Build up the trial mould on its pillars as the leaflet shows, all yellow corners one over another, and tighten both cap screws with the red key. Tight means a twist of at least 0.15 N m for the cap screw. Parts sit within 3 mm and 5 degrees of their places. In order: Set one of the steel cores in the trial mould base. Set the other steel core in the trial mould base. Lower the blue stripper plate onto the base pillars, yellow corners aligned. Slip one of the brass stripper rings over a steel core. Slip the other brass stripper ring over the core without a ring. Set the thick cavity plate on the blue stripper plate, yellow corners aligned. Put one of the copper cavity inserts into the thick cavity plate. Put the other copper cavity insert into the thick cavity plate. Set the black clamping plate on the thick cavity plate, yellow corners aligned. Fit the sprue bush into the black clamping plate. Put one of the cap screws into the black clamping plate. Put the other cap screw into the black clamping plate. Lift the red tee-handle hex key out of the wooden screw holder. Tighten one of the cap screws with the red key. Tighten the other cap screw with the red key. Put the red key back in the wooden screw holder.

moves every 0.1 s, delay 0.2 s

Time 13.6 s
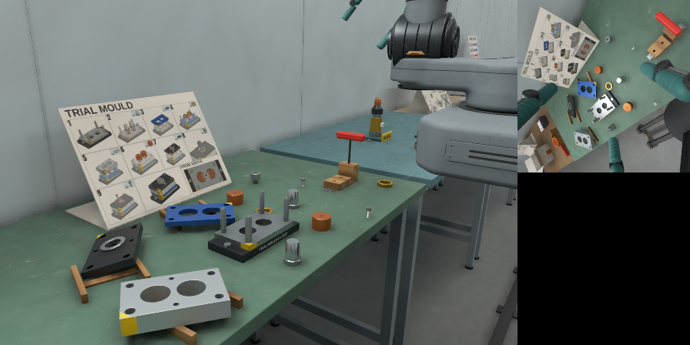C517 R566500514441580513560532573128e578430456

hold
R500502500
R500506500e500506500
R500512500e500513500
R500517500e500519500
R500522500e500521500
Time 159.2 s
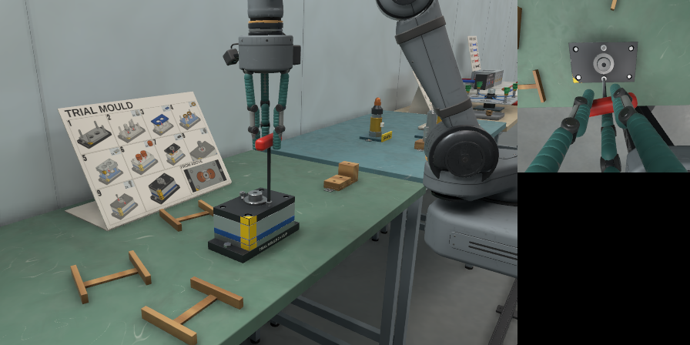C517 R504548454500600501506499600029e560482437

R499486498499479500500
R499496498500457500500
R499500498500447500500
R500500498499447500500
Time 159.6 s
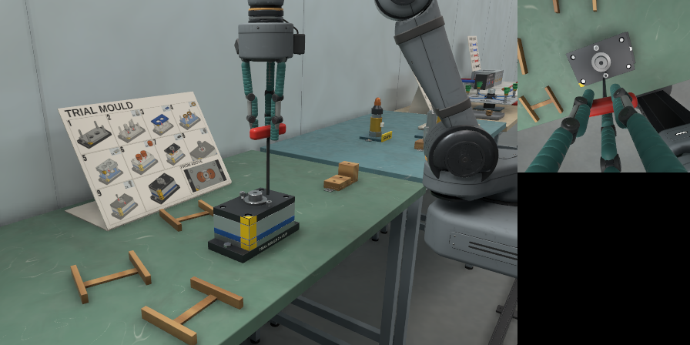C517 R504542453500600501519499598029e559482437

R500500499499447500500
R500500498499446500500
R501499498499446500500
R502500499499447500500
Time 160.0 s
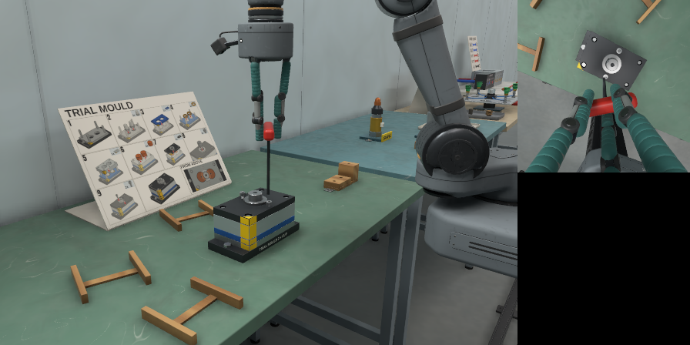C517 R503543452499600501443499582029e560480439

R502500499499447500500e501499503
R501500499499447500500
R501500498500447500500
R502500500500446500500
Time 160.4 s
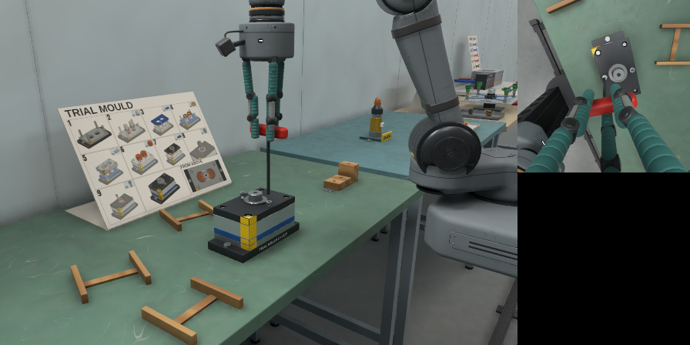C517 R504543452499600500403499524029e561479441

R503499501499446500500
R502499501499447500500
R502500501499447500500
R502500501499446499500
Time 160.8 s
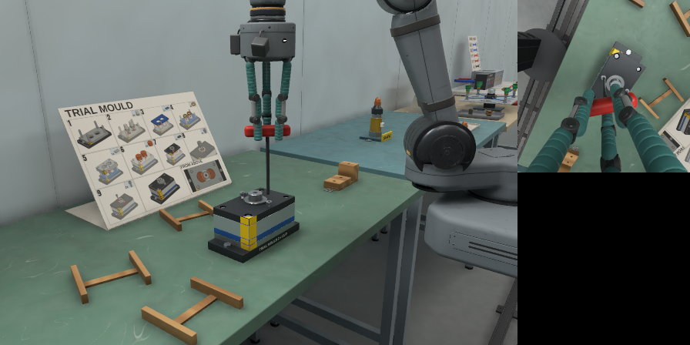C517 R504543451500600500416500446029e562479444

R501500502499446499500
R501500502499447500500
R500500502499447500500
R500500502499446500500
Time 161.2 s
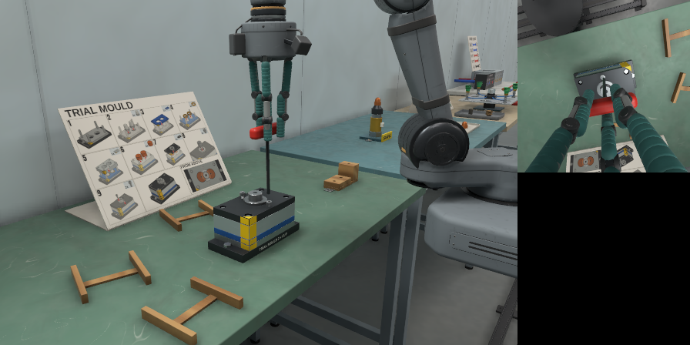C517 R505543452501600499492499400029e562478449

R500500502499446500500
R500500502499446500500
R499500501500447500500
R498500501500447500500
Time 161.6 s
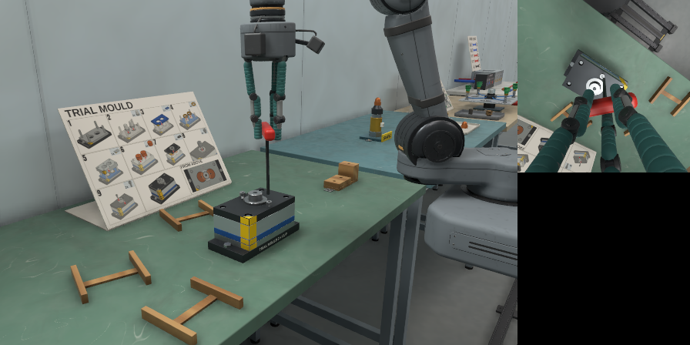C517 R505543453502600499568498426029e562479453

R498499501499446500500e499501503
R499499501499450500500
R499500500500469500500
hold
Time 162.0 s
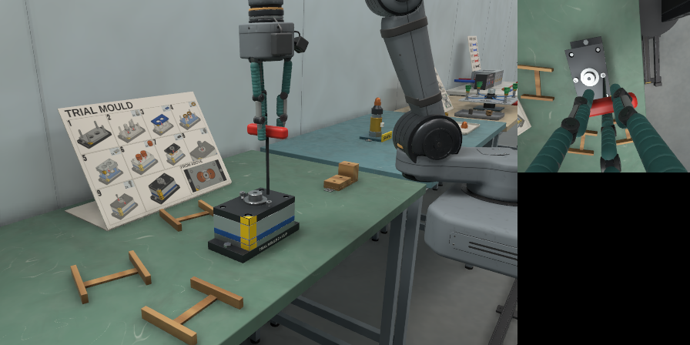C517 R505543453502600501599498488029e561479455

R500500500500498500500
hold
hold
R501507502500499500500
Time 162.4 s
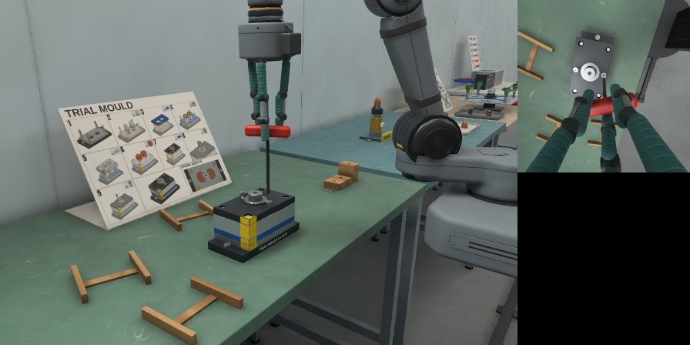C517 R504543453502600501596498526029e561479455

R501512503500498500500
R500510503
R500506501
R501504500
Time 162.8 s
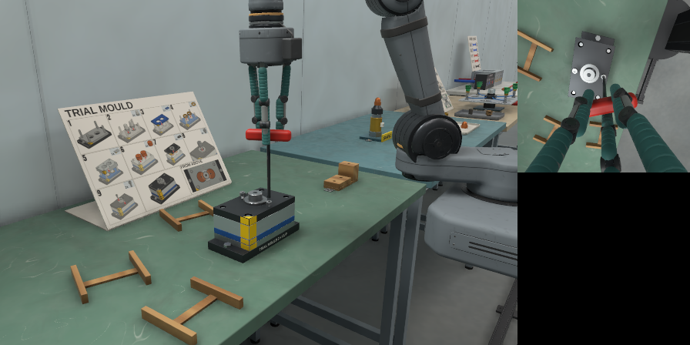C517 R505545454502600501596498528029e562479456

R500503500500504500500
R501501500500522500500
R502500499500541500500
R502500498501550500500
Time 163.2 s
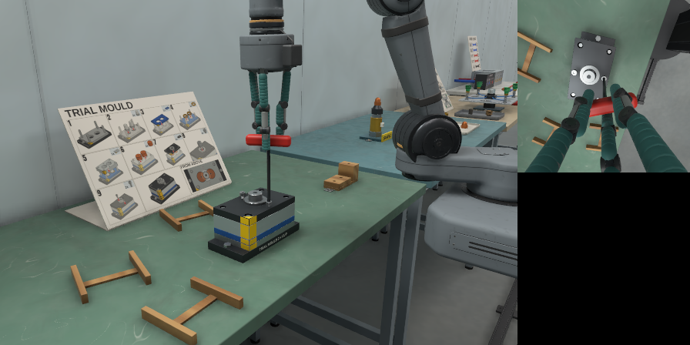C517 R505548454502600501597498526029e562479456

R501500498501552500500
R501500498500552500500
R501500499500552500500
R500500498500552500500
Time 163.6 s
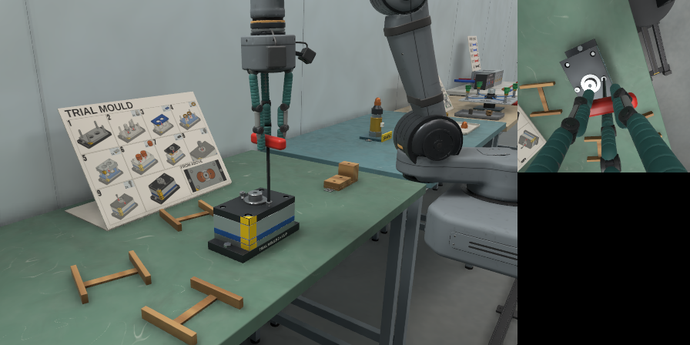C517 R506548454502600501594499467029e563478454

R500500498500552500500
R500500498501552500500
R499500498501552500500e501500488
R499500498500552500500
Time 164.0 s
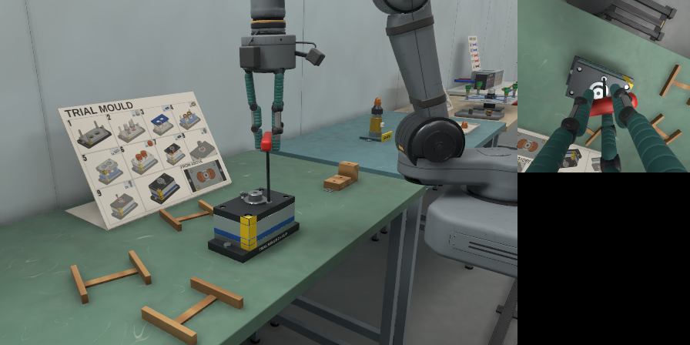C517 R506548453502600499543499410029e563478451

R499500498501552500500
R499500498501552500500
R498500499500552500500
R498500500500552500500
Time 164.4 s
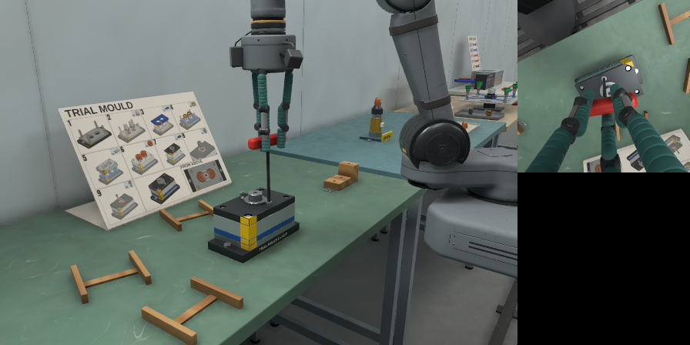C517 R505548452501600499456500410029e563478447

R498500500501552500500
R499500499501553500500
R499500500501553500500
R499500501501552500500
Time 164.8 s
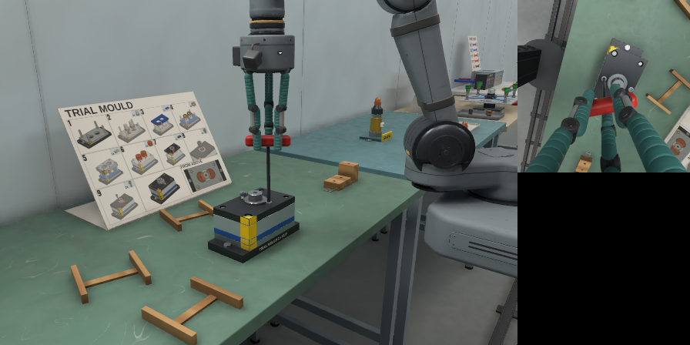C517 R504548452500600499405500468029e562479444

R499500501500552500500
R499500501501553500500
R499500501501553500500
R500500501501552500500
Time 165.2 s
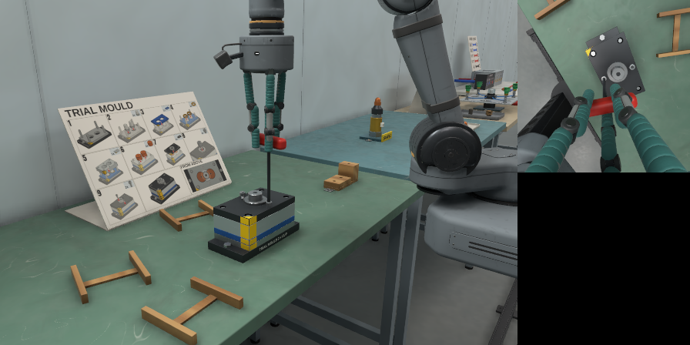C517 R504548453499600500411500546029e562479441

R500500502500552500500
R500500502500552500500
R501500501500549500500
R501500500500531500500
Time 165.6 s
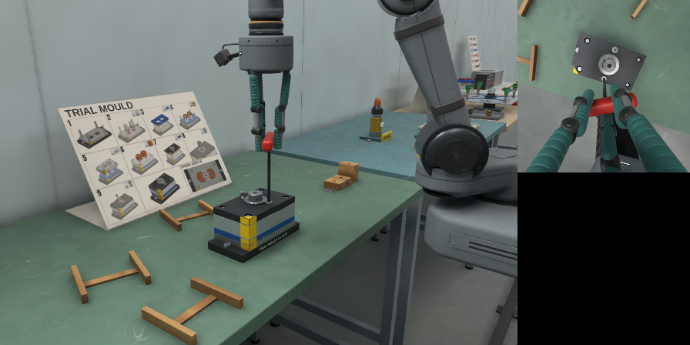C517 R504548453500600501462499592029e561480439

hold
hold
hold
R500500499500496500500
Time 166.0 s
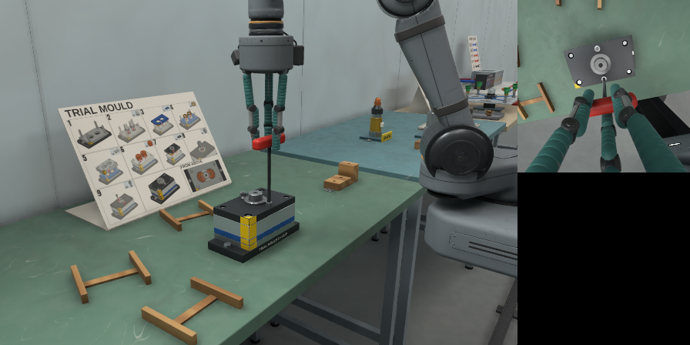C517 R504548454500600501516499599029e560481438

R500498499500491500500
R500494500500492500500
R499488501
R495480504499498500500
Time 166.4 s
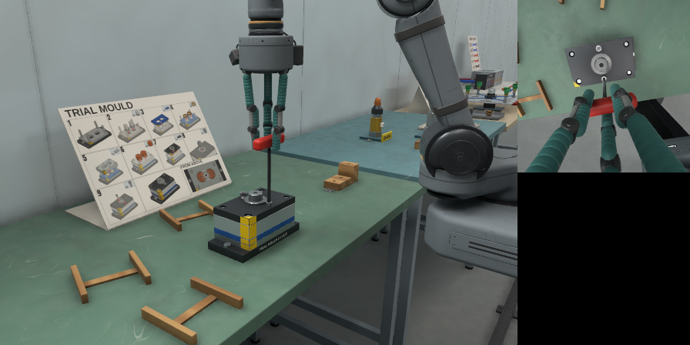C517 R504548454500600501512499599029e560481438

R489476508499497500500
R475480518500494500500
R463488525500492499500
R467505521499493499500
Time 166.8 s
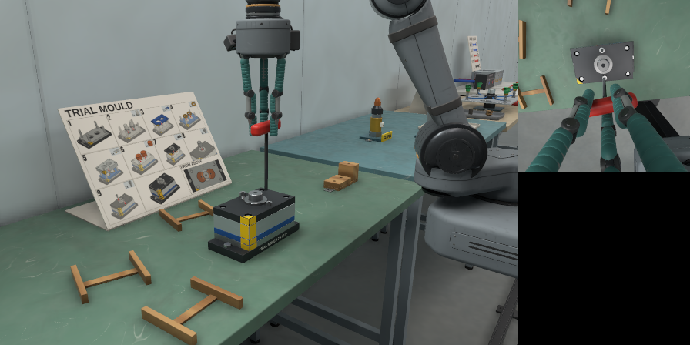C517 R502540455500600501504499600029e557481441

R479518514499492501500
R492512505500476502500
R498502499500459502500
R499500499499451501500
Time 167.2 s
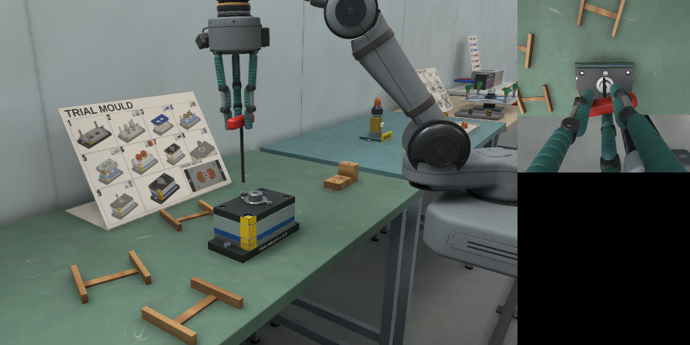C517 R489541464501600500493500600029e542489451

R500501500499450500500
R501500499499449500500
R502499498499450500500
R501499498499450500500
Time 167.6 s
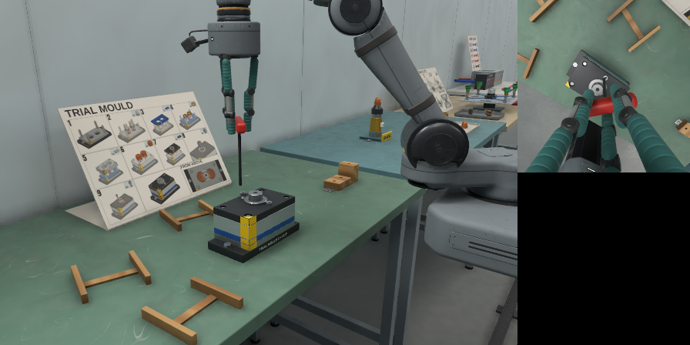C517 R489542464500600500431500572029e544487453

R501500499499450500500
R502500499499450500500
R502500500499450500500
R502500500499450500500
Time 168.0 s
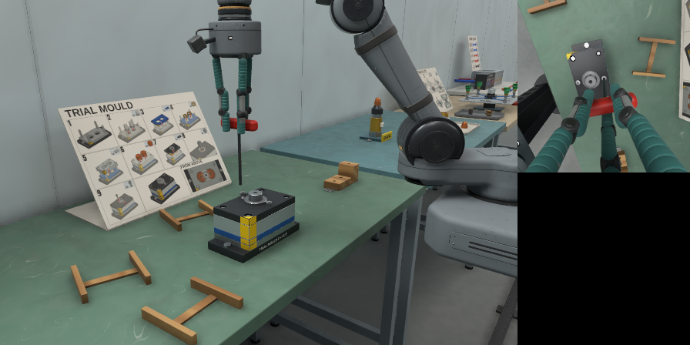C517 R489541463500600500401500513029e545487455

R502500500499450500500
R502500500499449500500
R502500501499449500500
R501500502499450500500
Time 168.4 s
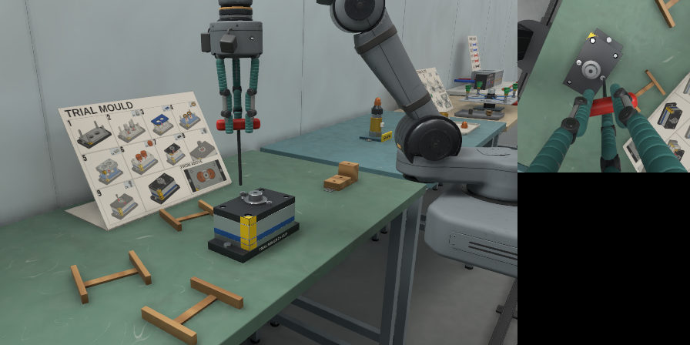C517 R490542463500600499419500441029e545486458

R501500502499450500500
R501500502500450500500
R501500501500450500500
R500500501499449500500
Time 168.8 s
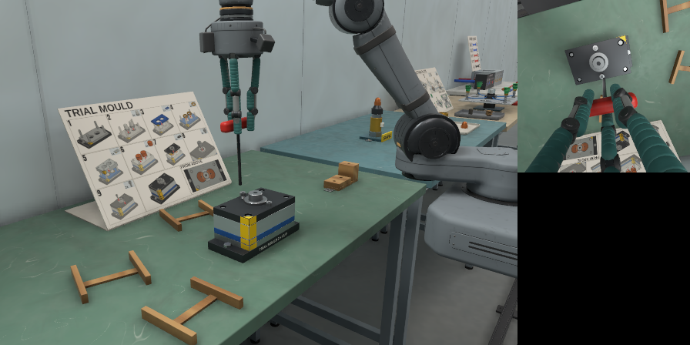C517 R491542463501600499483499401029e545487461

R500500502499449500500
R500500503500450500500
R500500501500453500500
R499500500500471500500
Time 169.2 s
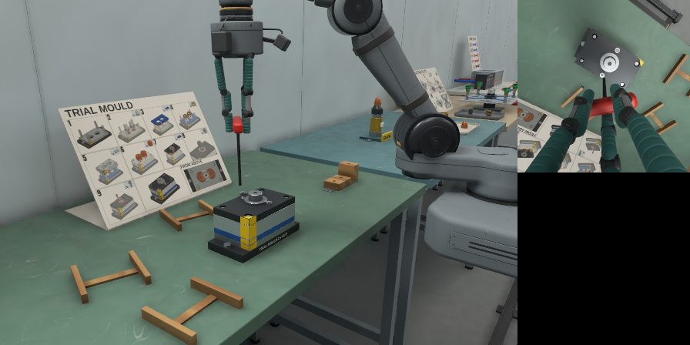C517 R491542464502600499564498423029e545487462

R499500500500490500500
hold
hold
R503506502500498500500
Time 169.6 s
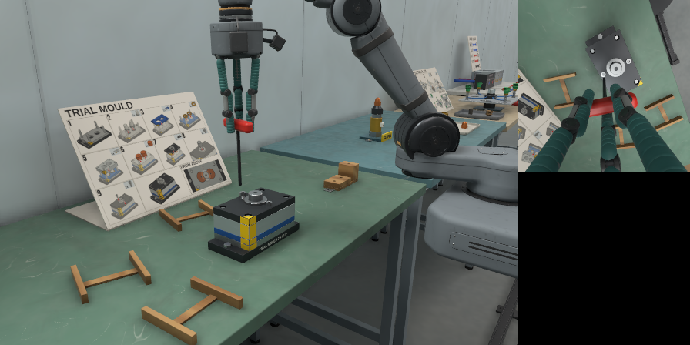C517 R491542464502600500591499459029e545488462

R504513504500497500500
R503511503500498500500
R501506501
R500503499
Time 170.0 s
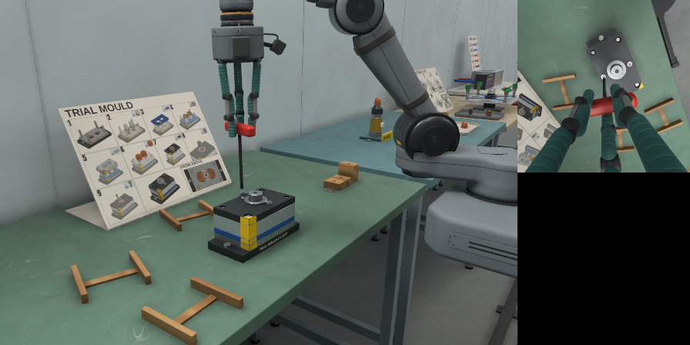C517 R491544465502600500592498461029e547487463

R501503500500504500500
R501502500500522500500
R501500499500542500500
R501500498501552500500
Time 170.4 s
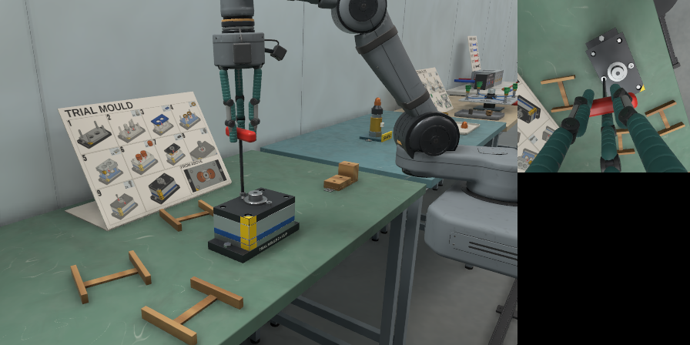C517 R492547465502600500592498460029e548486464

R500500498501553500500
R500500498501553500500
R500500498501553500500
R499500498501553500500
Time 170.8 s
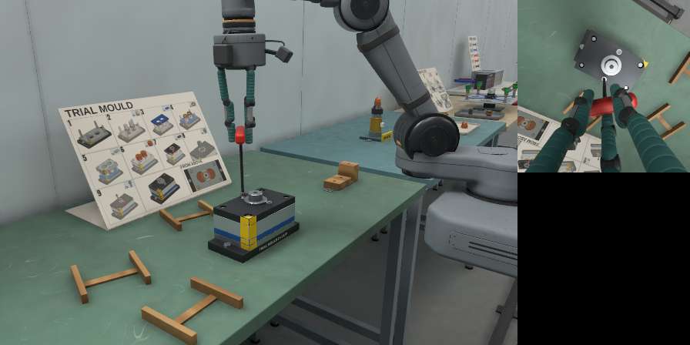C517 R492547465502600500552499414029e548486463

R499500499501553500500e501498492
R499500500501553500500
R499500499501553500500
R499500500501553500500
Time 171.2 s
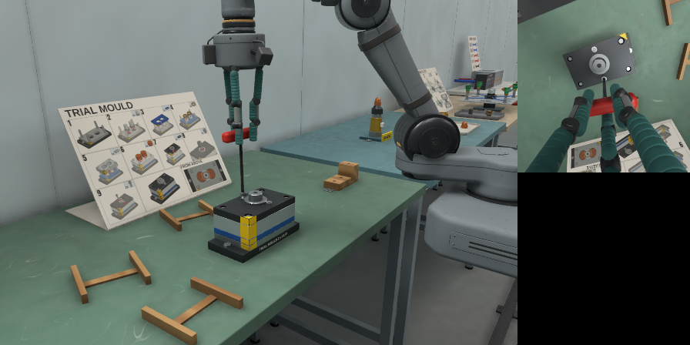C517 R492547464501600499464499407029e548485460

R498500500501553500500
R498500500501553500500
R498500501502554500500
R499500501501554500500
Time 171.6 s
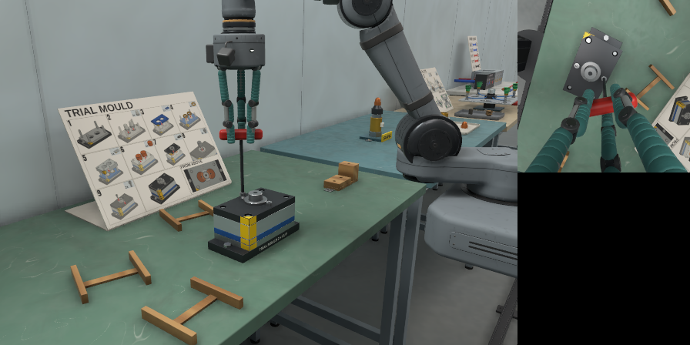C517 R491547464500600499408499461029e548484458

R499500502501553500500
R499500502501553500500
R499500502502553499500
R500500502502553500500
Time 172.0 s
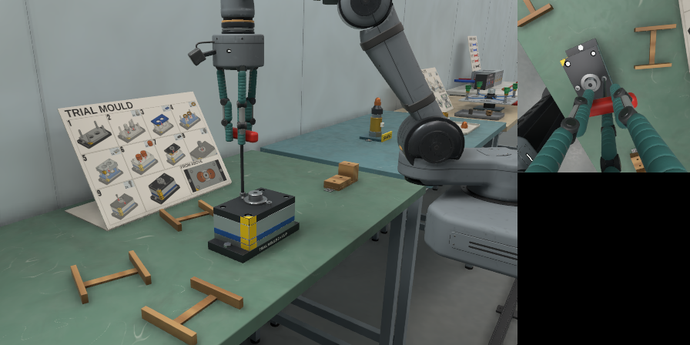C517 R490547464499600499405499531029e548485455

R500500502502553500500
R501500502501553500500
R501500502501553500500
R501500502502553500500
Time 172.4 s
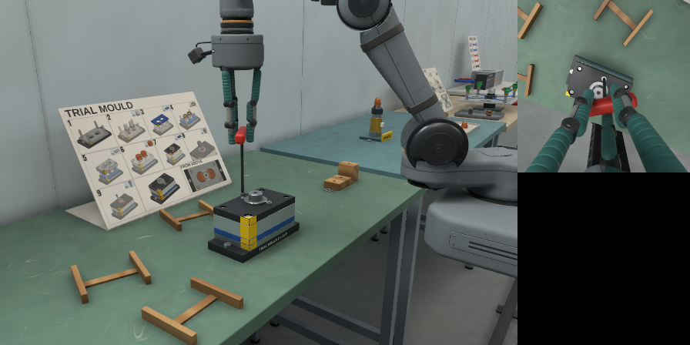C517 R490547465499600501466499594029e547486452

R501498501502549499500
R500490499501531499500
R499482498500507500500
R499486498500478500500
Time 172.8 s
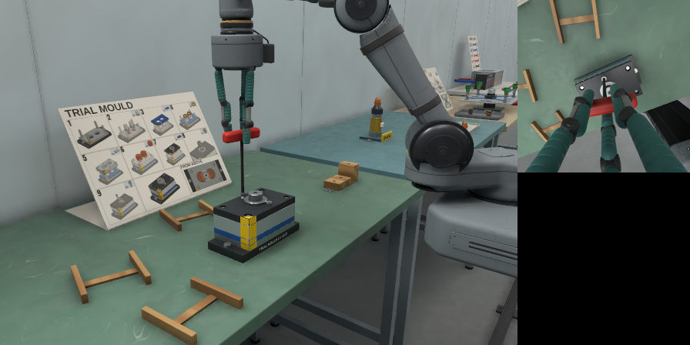C517 R490547465501600502543498590029e545487450

R499495498499457500500
R498500498499448499500
R499500498499446500500
R500500498498447500500
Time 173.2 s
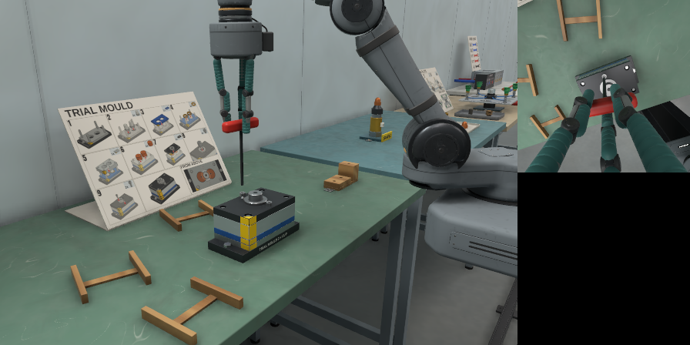C517 R490542465501600502530498596029e544487452

R500500497498447500500
R500500498499446500500
R501500498499446500500
R502499498499447500500
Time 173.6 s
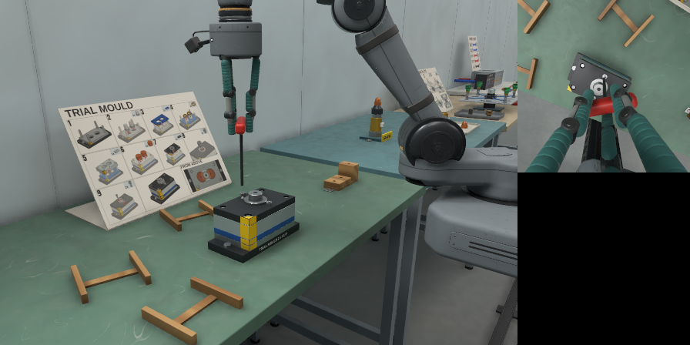C517 R489542464500600501443499582029e545486455

R501499499499447500500
R501500500499447500500
R502500500499447500500
R503500499499446500500
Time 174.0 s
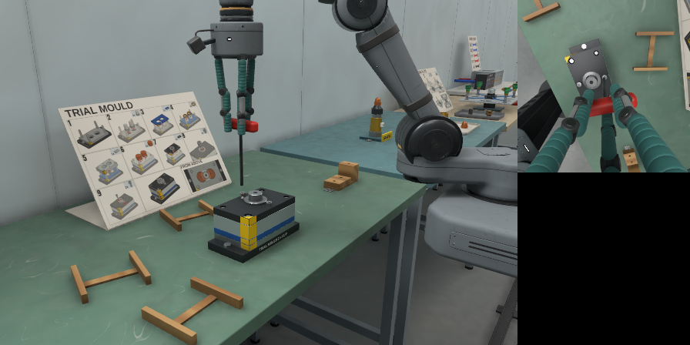C517 R490542463499600500401499514029e546486457

R503500499499446500500
R502500500499447500500
R501500501499447499500
R501500502499446499500
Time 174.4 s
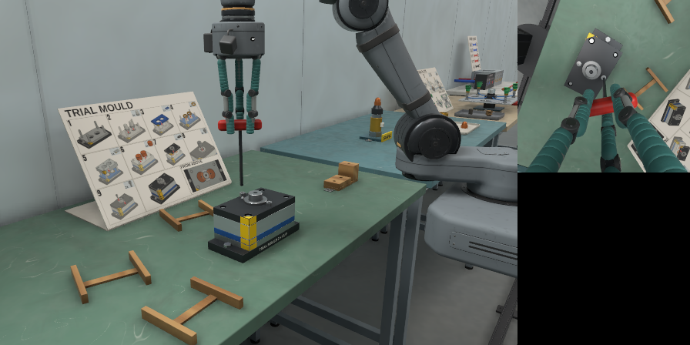C517 R491542463500600499422499437029e547486460

R501500502500446500500
R501500502500447500500
R501500501499447500500
R500500502499446500500
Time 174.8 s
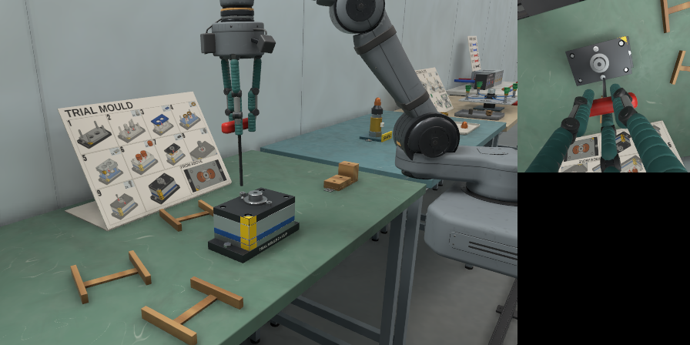C517 R491542463501600499492499400029e546486462

R500500502499446500500
R500500502500446500500
R499500502500446500500
R499500502500447500500
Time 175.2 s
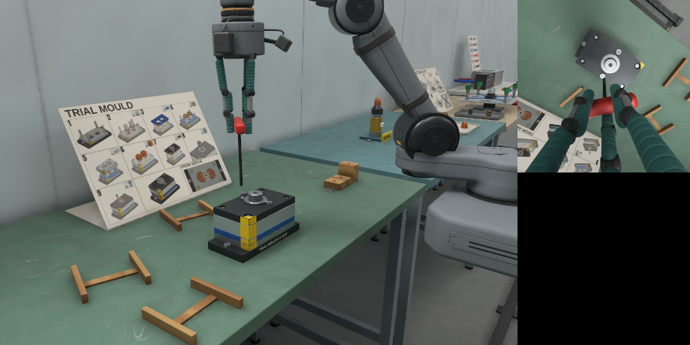C517 R491542464502600499567498426029e546487463

R499500501500450500500
R499500500500469500500
R500499500500489500500
hold
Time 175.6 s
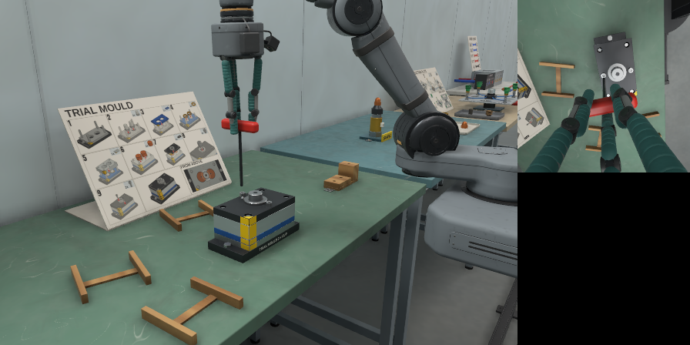C517 R491542465501600501600499496029e545488463

hold
R501507501500499500500
R501514502500498500500
R501512502
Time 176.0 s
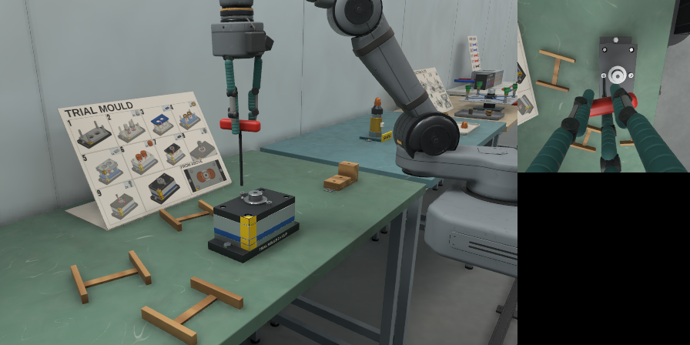C517 R491542465501600501600499506029e545488463

R500505501
R500503500
R500503500500503500500
R501502500500522500500
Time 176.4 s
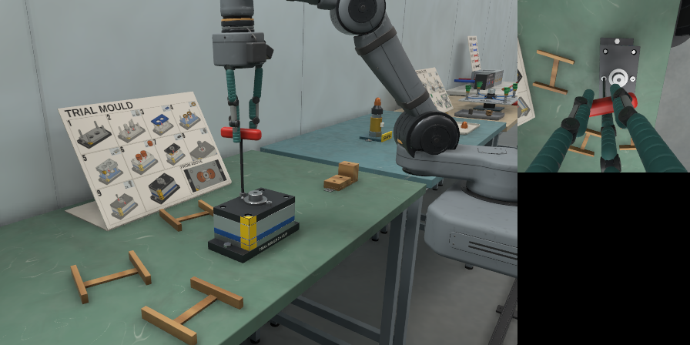C517 R491546466501600501600499508029e547487465

R501501499500543500500
R501501498500552500500
R501501498500553500500
R501501498500553500500
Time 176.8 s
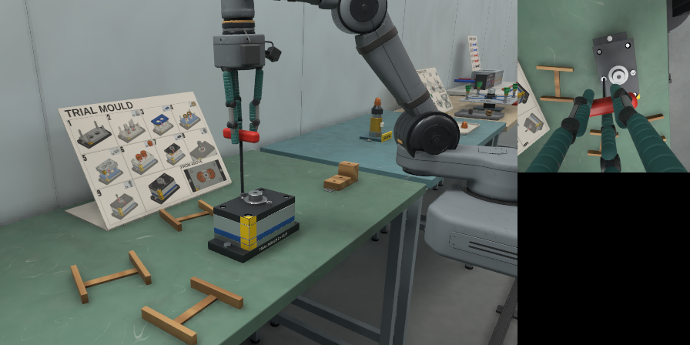C517 R492547465501600501599499485029e548487465

R500501498500554500500
R499501498500554500500
R499501498500554500500
R499501498501553500500
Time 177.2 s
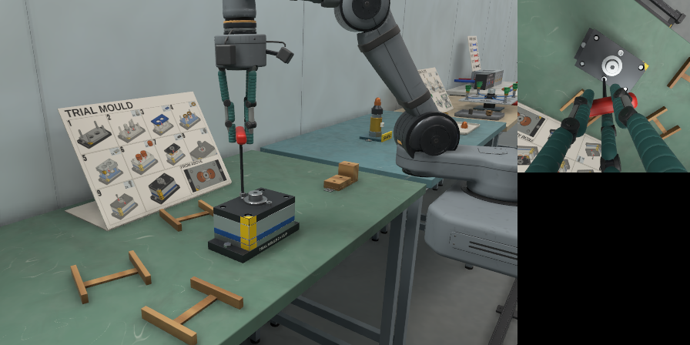C517 R492547465501600500557499418029e548486463

R499501498501554500500
R498501499500554500500
R498501499500554500500
R498501499500554500500
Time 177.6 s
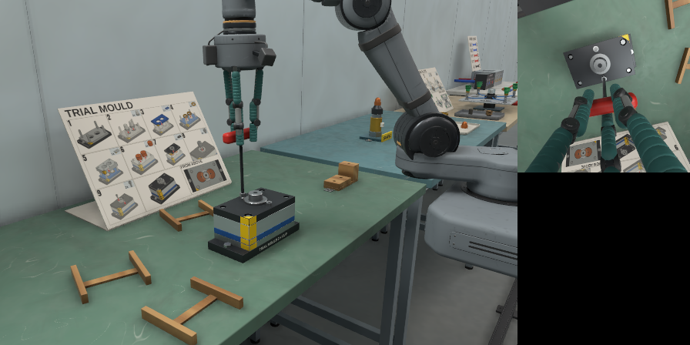C517 R492547464501600499479500402029e549485461

R498501499501554500500
R498501500501553500500
R498501500500553500500
R498501501500553500500
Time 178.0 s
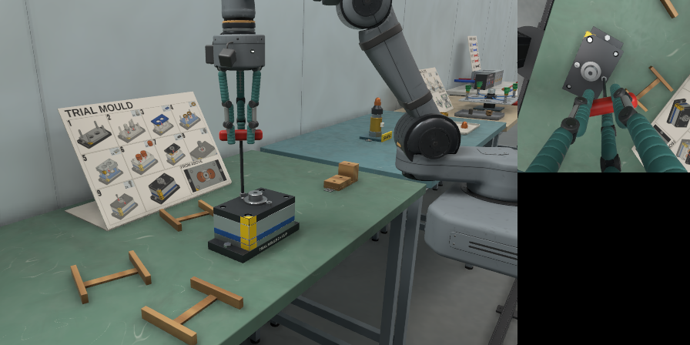C517 R491547463500600499409499458029e548485459

R498501501500554500500
R499501501501554500500
R499501501501554500500
R499501501501553500500
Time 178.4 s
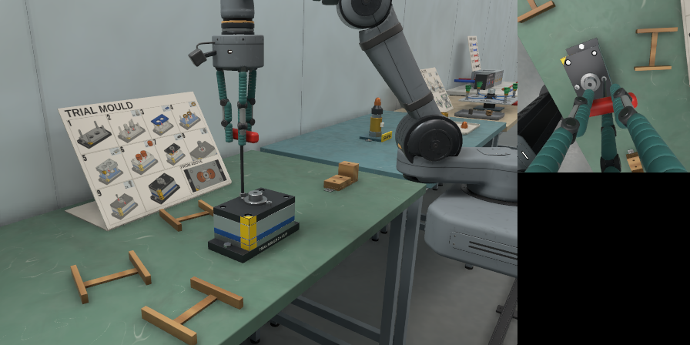C517 R490547464499600500407499537029e548485457

R499501502500554499500
R500501502500554500500
R501501501500553500500
R501501501501553500500
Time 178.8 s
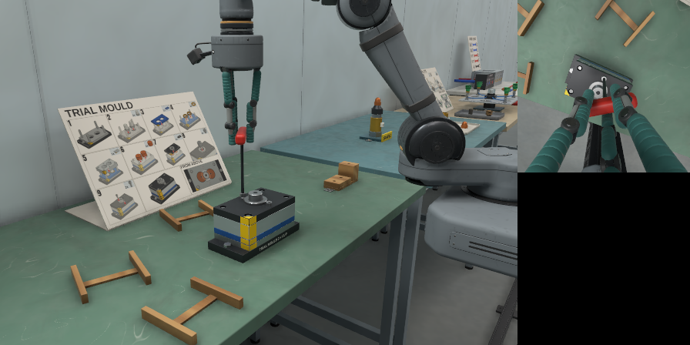C517 R490548465500600501464499593029e547485455

R501499500501550499500
R500491499500531499500
R499482498499507500500
R499486498499479501500
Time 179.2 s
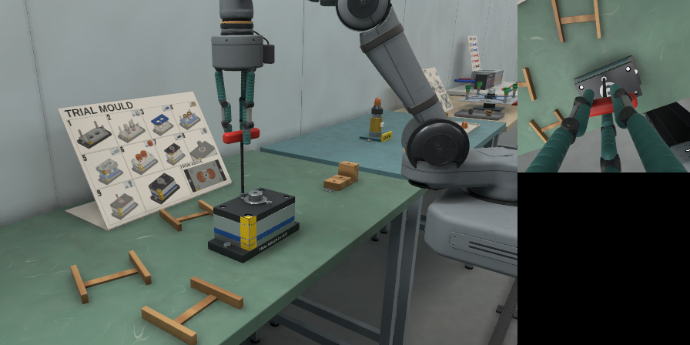C517 R490548465500600502541498591029e546486452

R499495499500457500500
R498500498500448500500
R498500498499447500500
R500500498499446500500
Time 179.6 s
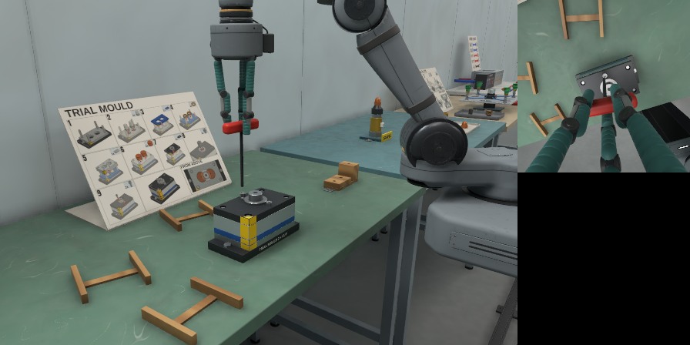C517 R490542465500600501528499596029e545486454

R500499499499446500500
R501499498499446500500
R501500498499447500500
R501500499499447500500
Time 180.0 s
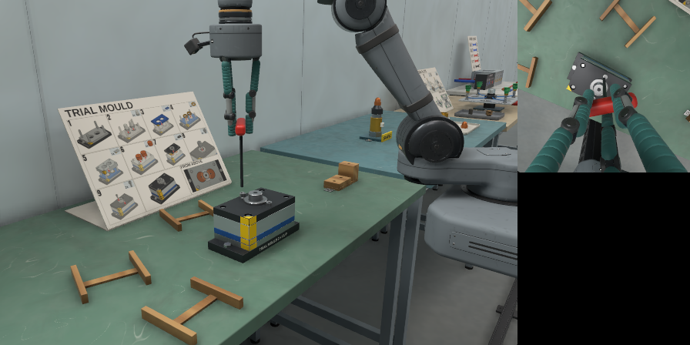C517 R489543464500600501449499586029e545486456

R501500499499447500500
R502500499499446500500
R502500499499446500500
R502500500499447500500
